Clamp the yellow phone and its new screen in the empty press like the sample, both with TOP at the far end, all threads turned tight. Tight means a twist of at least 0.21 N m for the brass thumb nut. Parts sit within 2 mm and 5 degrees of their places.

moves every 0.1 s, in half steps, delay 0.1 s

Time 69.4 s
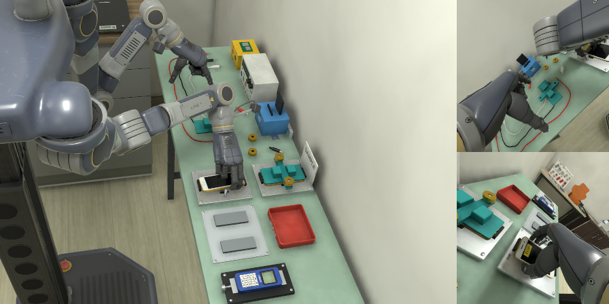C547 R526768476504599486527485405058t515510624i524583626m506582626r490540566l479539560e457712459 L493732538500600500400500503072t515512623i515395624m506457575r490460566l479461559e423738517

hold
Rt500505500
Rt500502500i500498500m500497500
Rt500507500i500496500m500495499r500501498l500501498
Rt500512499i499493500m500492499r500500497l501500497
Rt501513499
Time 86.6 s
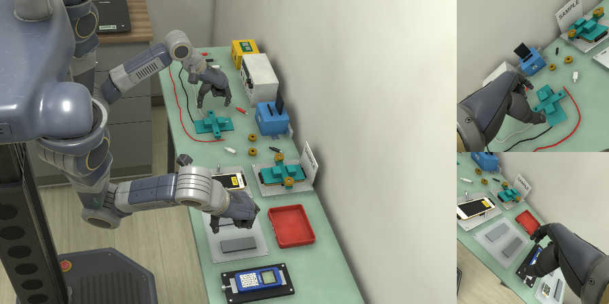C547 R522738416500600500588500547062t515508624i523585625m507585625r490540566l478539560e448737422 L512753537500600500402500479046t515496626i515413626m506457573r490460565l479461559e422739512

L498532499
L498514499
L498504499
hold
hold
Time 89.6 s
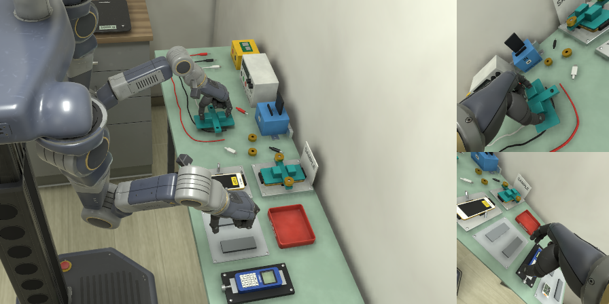C547 R522738416500600500588500547062t515508624i523585625m507585625r490540566l478539560e448737422 L513761536500600500403500477042t515493625i515416626m506456569r490460561l479460555e419739507

L504426443
L506448421501500503500m500500497r500499497l500499498
L508472407
L509488401
L508496400m500499498r499499499l500499499
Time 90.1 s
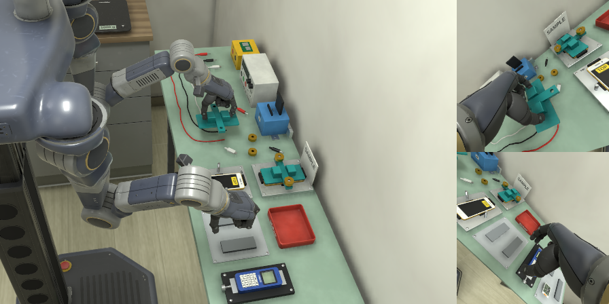C547 R522738416500600500588500547062t515508624i523585625m507585625r490540566l478539560e448737422 L515747517499600500403499477042t515493625i515415626m506456565r490459557l479460552e425739513

L508498400e525496514
L508500400e534494517
L509500401t500484499m500499499r500498499l500499499e546492513
L509500398e554490509
L508506403e556488503
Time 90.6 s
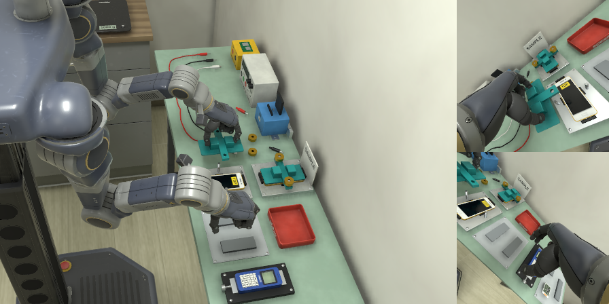C547 R522738416500600500588500547062t515508624i523585625m507585625r490540566l478539560e448737422 L518747490499600500403500477043t515493625i515415626m506455563r490458556l478458551e433737516

L505524422
L503540444
L500542471
L498532492
L497516501
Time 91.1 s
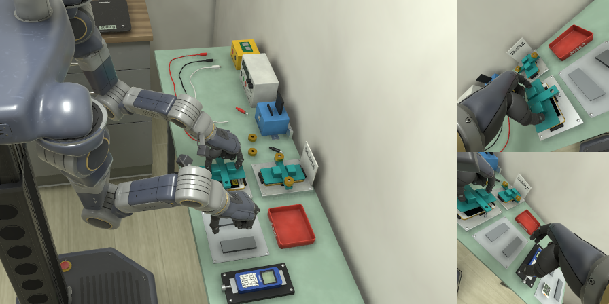C547 R522738416500600500588500547062t515508624i523585625m507585625r490540566l478539560e448737422 L519755474499600500403499477043t515493625i515415626m506455562r490457556l478458551e440736515

L499504502
hold
hold
L500506500
L501516498499502497500
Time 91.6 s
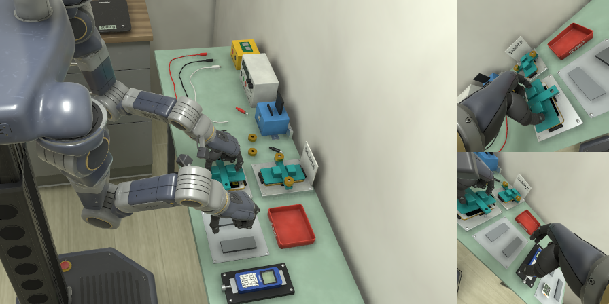C547 R522738416500600500588500547062t515508624i523585625m507585625r490540566l478539560e448737422 L520757474499600500403499477043t515493625i515415626m506455562r490457556l478458551e438737515

L500522500
L497524501
L497524501
L498522499
L498512499
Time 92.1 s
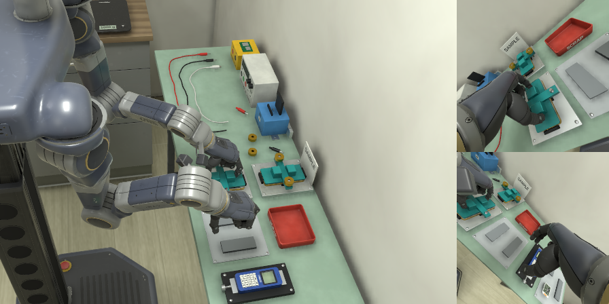C547 R522738416500600500588500547062t515508624i523585625m507585625r490540566l478539560e448737422 L520763474500600500403500478043t515493625i515415626m506455562r490457556l478458551e434738514

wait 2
Lt500492500i501508500
Lt500501500i500501500
Lt500502500i500499500
Lt500503500i500497500
Lt500503500i500496500
Lt500506500i500492500m500501503r500501502l500501501
Lt500504500i500494500m500501506r500500504l501503503
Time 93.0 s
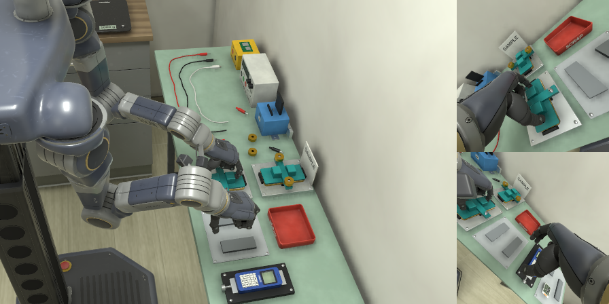C547 R522738416500600500588500547062t515508624i523585625m507585625r490540566l478539560e448737422 L520764474500600500403500478049t515497624i514411626m506455563r490457556l478458551e434738514

Lr500501503l501502506
Lm500500506r500502506l501501504
Lm500500506r500502505l500500502
L499484502m500501505r500500503l500500502
L501456503r500500502
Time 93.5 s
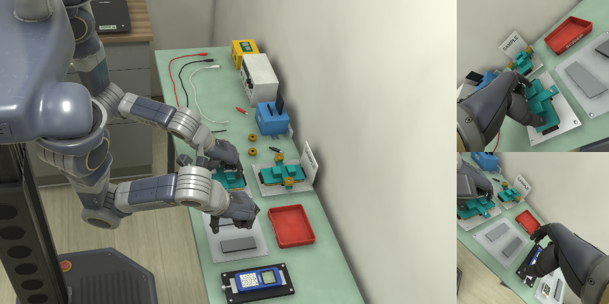C547 R522738416500600500588500547062t515508624i523585625m507585625r490540566l478539560e448737422 L520764474500600500403500478054t515500624i514406626m506456572r490460563l478460556e434738514

L511438517r500500502
L528436545m500500501l500500502
L543450569
L554472583r500500501e533484531
L558490588
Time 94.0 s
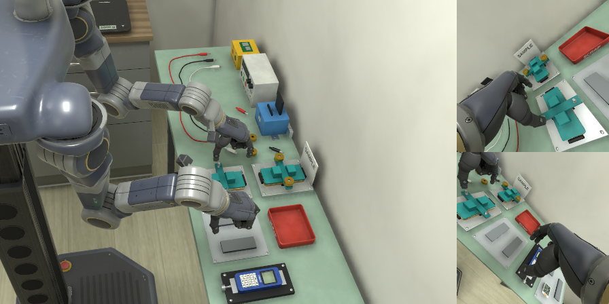C547 R522738416500600500588500547062t515508624i523585625m507585625r490540566l478539560e448737422 L527750485500600500403500478054t515500624i514406626m506457574r490459565l478460559e442735517

L558498590
L553506584l501501501
L546518573
L532528550
L514532523
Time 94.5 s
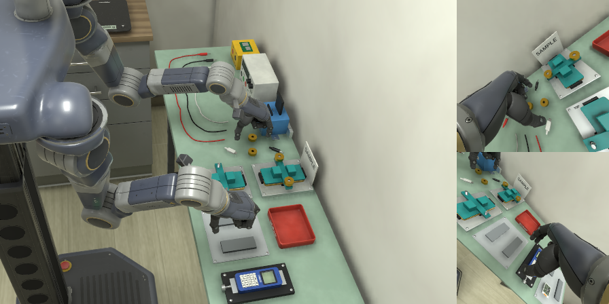C547 R522738416500600500588500547062t515508624i523585625m507585625r490540566l478539560e448737422 L542753507500600500403500478054t515500624i514406626m506457574r490459566l479461560e447732524

L499526504
hold
hold
hold
hold
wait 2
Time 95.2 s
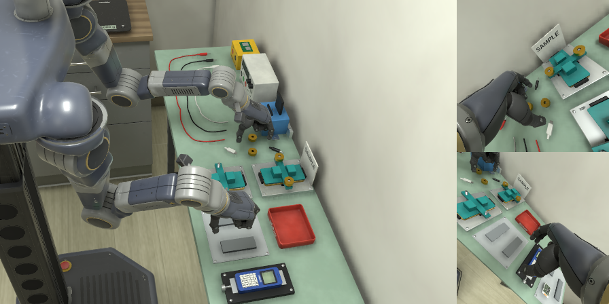C547 R522738416500600500588500547062t515508624i523585625m507585625r490540566l478539560e448737422 L543757508500600500403500478054t515500624i514406626m506457574r490459566l479461560e446732524

L498498499
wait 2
Lt500496500i500503500
Lt500489500i500511500
Lt500489500
L498498499t500489500i500510500
Lt500490500i500510500
Lt500498500i501504500m500500499l500500499
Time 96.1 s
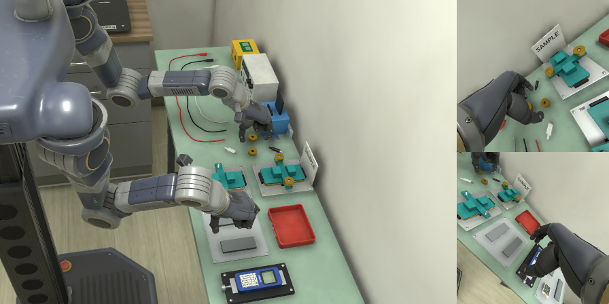C547 R522738416500600500588500547062t515508624i523585625m507585625r490540566l478539560e448737422 L543757508500600500403500478035t515488625i514418626m506457574r490459566l479461560e446732524

Li500502500m500499500l500499500
Lt500498500i500502500m500499500
Lm500500501
Lt500496500
L498502499t501494499i501507499m500501499r500500499l500500499
L498520499t500499500i500501500m500500499r500501500l500501500
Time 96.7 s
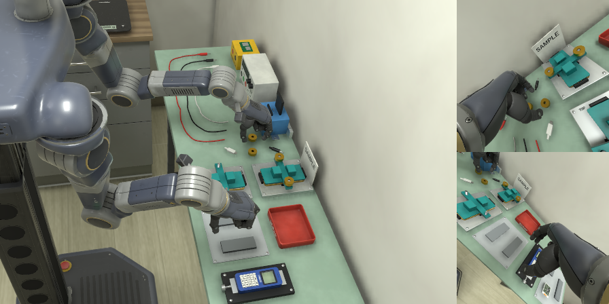C547 R522738416500600500588500547062t515508624i523585625m507585625r490540566l478539560e448737422 L543757508500600500403500478028t515483625i515424626m506456575r490459566l479460560e446732524

L498538499
L498550499502498501500m500500501
L498550499
L498542499500500500500r500499500
L498532499
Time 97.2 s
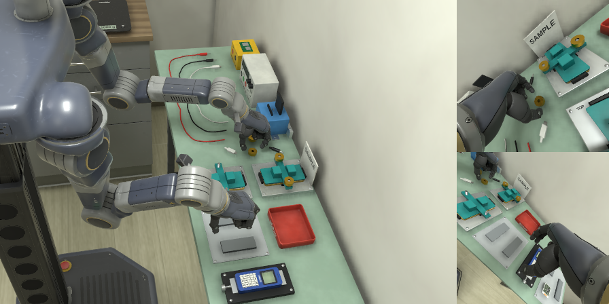C547 R522738416500600500588500547062t515508624i523585625m507585625r490540566l478539560e448737422 L543767508500600501403500477026t515482625i515425626m506457574r490460566l478461560e443734522

L498518499
hold
hold
Lt500494500i500506500
hold
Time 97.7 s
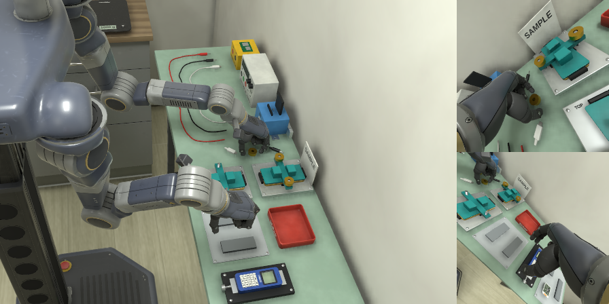C547 R522738416500600500588500547062t515508624i523585625m507585625r490540566l478539560e448737422 L543771508500600500403500477026t515482625i515425626m506457574r490460566l478461560e442734522

Lt500494500i500507500
Lt500495500i501508500
Lt500495500i501508500
Lt500495500i501509499
Lt500495500i501509499
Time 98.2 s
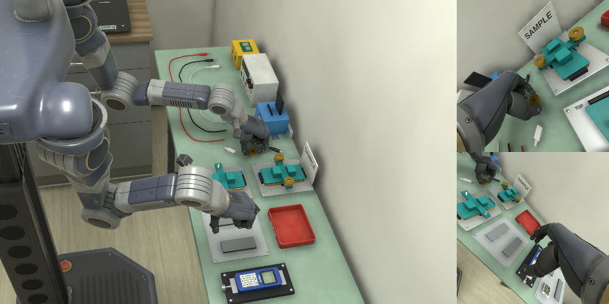C547 R522738416500600500588500547062t515508624i523585625m507585625r490540566l478539560e448737422 L543771508500600500403501477014t515473625i515432626m506457574r490460566l478461560e442734522

Lt500498500i500504499
Lt500494498i501509498m500500499r500500499l500500499
Lt501488497i502514496m500500497r500500497l501500497
Lt502484495i503519494
Lt501485495m500500497r500500497l501499497
L497484498t501484495m500500497r500500497l501499497
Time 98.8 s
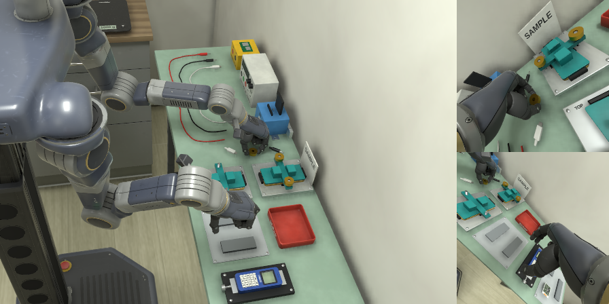C547 R522738416500600500588500547062t515508624i523585625m507585625r490540566l478539560e448737422 L543771508500600500403500477010t515471624i515435626m506457572r490460564l479461557e442734522

L497454498m500500497
L495422490500508500500m500500497r500500497l500500498e520488518
L487406472500522500500m500500497r500500497l500500498
L476418449500540500500
L462446423500560500500t502484495m500500497r500499497l500499498
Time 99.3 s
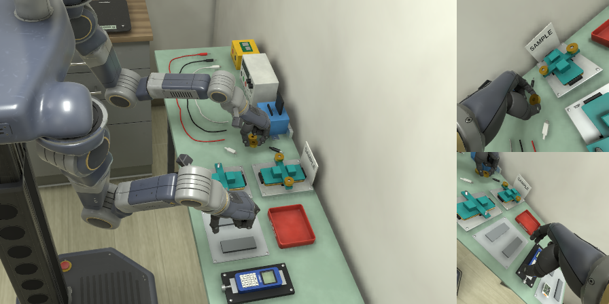C547 R522738416500600500588500547062t515508624i523585625m507585625r490540566l478539560e448737422 L542757505500600500401500484010t515471624i516436626m506457568r490460560l479460554e445732524

L456470407500572500500
L453488400499576502500m500500497
L453496400499564502500m500499498r499499499l500499499
L451500399498542499500
L454508406498522499500e499504487
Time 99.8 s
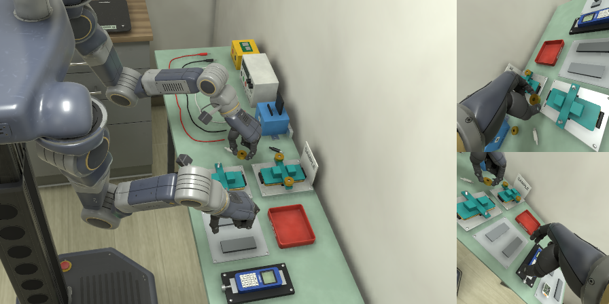C547 R522738416500600500588500547062t515508624i523585625m507585625r490540566l478539560e448737422 L531750481500600501410499544010t515471624i516436626m507456564r490459557l479459552e446732524

L459520416m500499499r500499499
L471528443
L486534474
L496528495
L499514502
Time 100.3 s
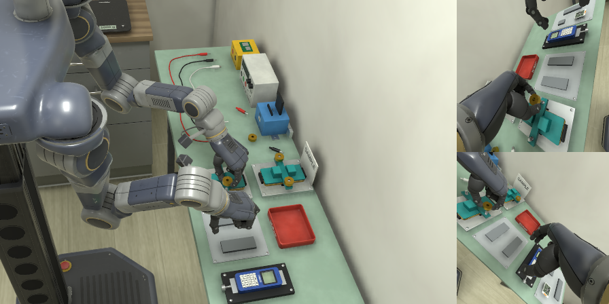C547 R522738415500600500588500547062t515508624i523585625m507585625r490540566l478539560e448737422 L522755462500600500415500552011t515471624i516436626m507455563r490458556l478459551e443734520

hold
hold
hold
L497506501500502500500
L497516501
L497520501
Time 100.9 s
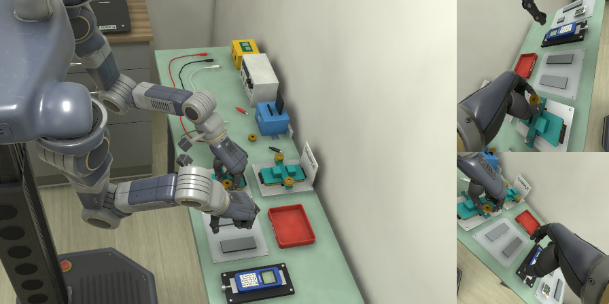C547 R522738416500600500588500547062t515508624i523585625m507585625r490540566l478539560e448737422 L522758463500600500415500553011t515471624i516436626m507455563r490458556l478459551e442735520

L497518501
L497510501
hold
L497500501
hold
Lt501488497i501514496
Lt500496499i500505499
